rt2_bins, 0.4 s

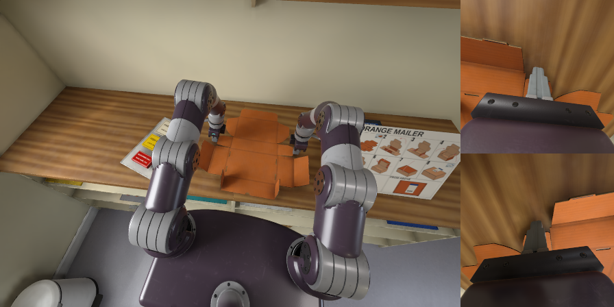R 558 -205 25, 1 -9 -100, -100 -2 -1, 0. L 549 207 27, 1 10 -99, 100 2 1, 0. Base. Head 12 58. Camera 11 14 785, 52 11 -85, 21 -98 0

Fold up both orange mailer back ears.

0 128 130 135 128 128 128 255 128 126 135 128 128 128 255 128 128 128 128 128
